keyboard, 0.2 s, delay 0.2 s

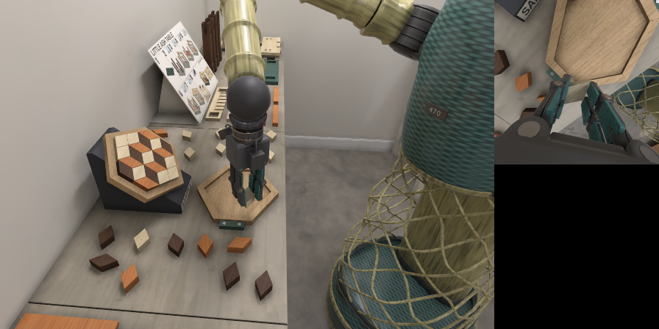R 2 495 585, 0 100 -1, 90 1 44, 30. Base. Camera 584, 0 58 81, 100 0 0

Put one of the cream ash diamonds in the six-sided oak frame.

> d14 f12 w28 x9
